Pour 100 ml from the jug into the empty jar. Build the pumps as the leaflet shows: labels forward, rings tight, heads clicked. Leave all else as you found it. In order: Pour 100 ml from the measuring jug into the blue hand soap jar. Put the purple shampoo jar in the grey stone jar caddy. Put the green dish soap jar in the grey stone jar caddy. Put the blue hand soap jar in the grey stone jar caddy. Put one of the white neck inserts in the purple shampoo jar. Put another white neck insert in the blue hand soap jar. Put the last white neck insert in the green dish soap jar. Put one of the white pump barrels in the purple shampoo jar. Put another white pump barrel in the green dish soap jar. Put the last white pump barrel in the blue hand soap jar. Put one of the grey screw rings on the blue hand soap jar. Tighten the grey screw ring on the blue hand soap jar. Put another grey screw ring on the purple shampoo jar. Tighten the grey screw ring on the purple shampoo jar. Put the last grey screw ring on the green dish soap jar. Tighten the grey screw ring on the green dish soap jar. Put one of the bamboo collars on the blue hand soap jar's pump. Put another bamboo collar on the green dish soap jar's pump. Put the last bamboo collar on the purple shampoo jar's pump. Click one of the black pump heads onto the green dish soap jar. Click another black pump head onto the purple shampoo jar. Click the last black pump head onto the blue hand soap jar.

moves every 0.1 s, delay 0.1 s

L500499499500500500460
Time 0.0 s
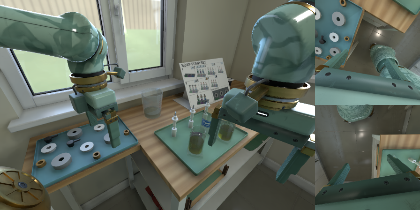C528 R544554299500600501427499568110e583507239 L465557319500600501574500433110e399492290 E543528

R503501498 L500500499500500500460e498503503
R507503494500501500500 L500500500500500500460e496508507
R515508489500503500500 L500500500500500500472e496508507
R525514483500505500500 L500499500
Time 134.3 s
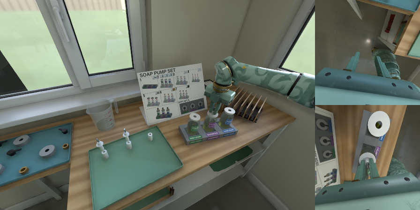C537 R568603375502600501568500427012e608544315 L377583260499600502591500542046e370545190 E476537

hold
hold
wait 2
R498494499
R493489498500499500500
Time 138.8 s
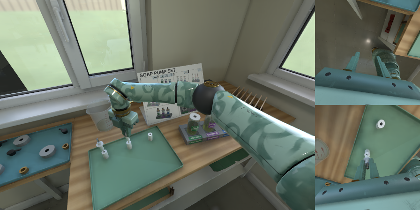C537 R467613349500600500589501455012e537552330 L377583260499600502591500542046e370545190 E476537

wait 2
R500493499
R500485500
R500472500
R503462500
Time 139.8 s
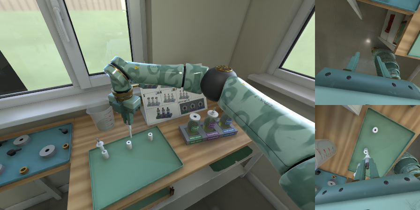C537 R471596350499600501589501455012e543540332 L377583260499600502591500542046e371545190 E476537

R557482513
R559484514
R559486514
R560485515
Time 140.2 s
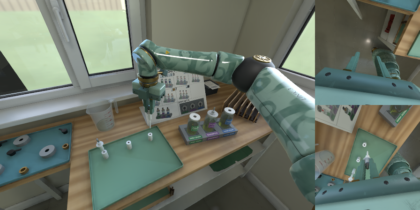C537 R496585356499600501589501455012e564535333 L377583260499600502591500542046e370545190 E476537

R559486515
R559486514
R559485514500501499500
R557486514
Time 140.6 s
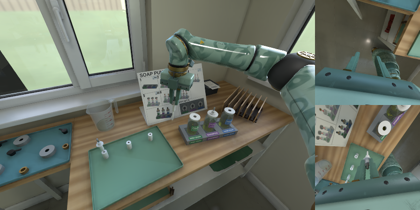C537 R521579362499600500589501455012e584532328 L377583260499600502591500542046e370545190 E476537

R550491513500500499500
R540496510
R526503506
R512508503
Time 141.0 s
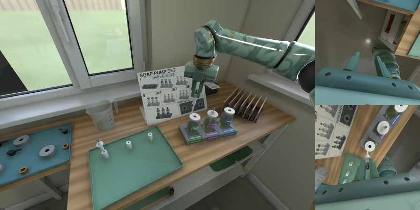C537 R542575368499600500589501455012e596530322 L377583260499600502591500542046e370545190 E476537

R504507501
hold
hold
hold
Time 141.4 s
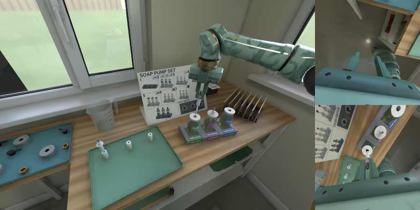C537 R545577369500600500589500454012e598531321 L377583260499600502591500542046e370545190 E476537

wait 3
R500506500
R500513500
R500522500
R500529500
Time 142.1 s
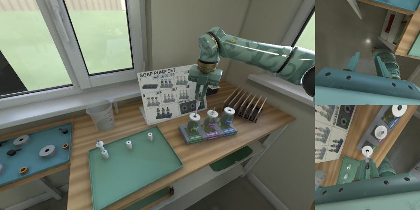C537 R545579369500600500589500454012e598533321 L377583260499600502591500542046e370545190 E476537

R500530499
R500526499
R500520500
R501516500
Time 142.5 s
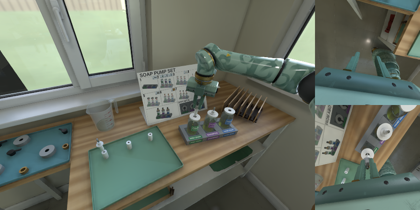C537 R545592369500600500589500455012e599538321 L377583260499600502591500542046e370545190 E476537

R501516499
R500518499
R500516500
R500511500
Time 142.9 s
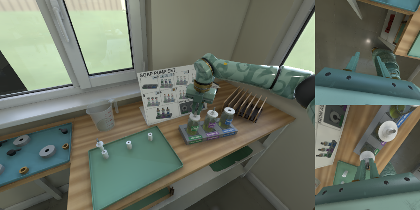C537 R545600369500600500589500454012e599541321 L377583260499600502591500542046e370545190 E476537

R500505500
hold
hold
hold
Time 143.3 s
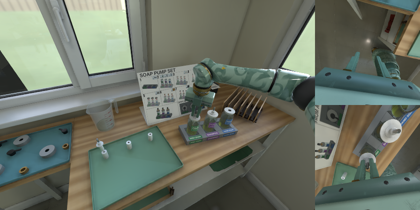C537 R545603369500600500589500454012e599543321 L377583260499600502591500542046e370545190 E476537

R500499499500500500522
hold
hold
R501500500
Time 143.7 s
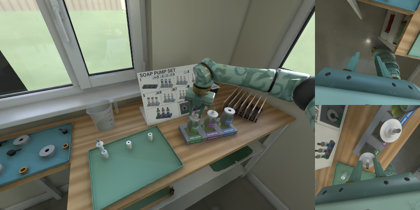C537 R545603369500600500589500455034e599542321 L377583260499600502591500542046e370545190 E476537

hold
hold
hold
R498494498
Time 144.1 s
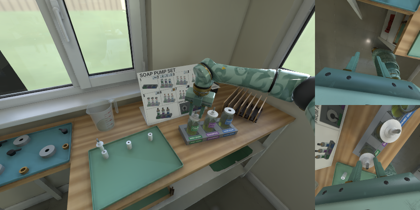C537 R545603369500600500589500454034e599543321 L377583260499600502591500542046e370545190 E476537

R495489495500499500500
R486489487500498500500
R475492479500497500500
R464496472500496500500
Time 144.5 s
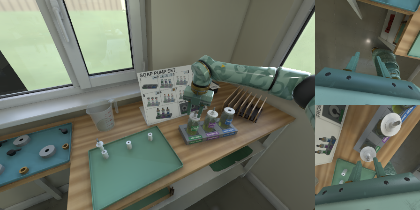C537 R541599365500600500590500456034e598541321 L377583260499600502591500542046e370545190 E476537

R455500470500495500500
R449502472500494500500
R447502476500495500500
R445502478500495501500
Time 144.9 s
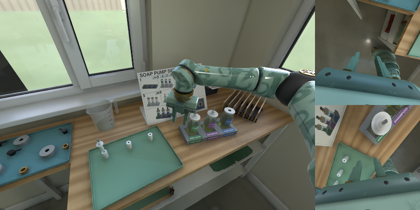C537 R521599353500600501593500463034e590542326 L377583260499600502591500542046e370545190 E476537

R445502480500495501500
R444502483500494500500
R443502485500494500500
R443502487500495501500
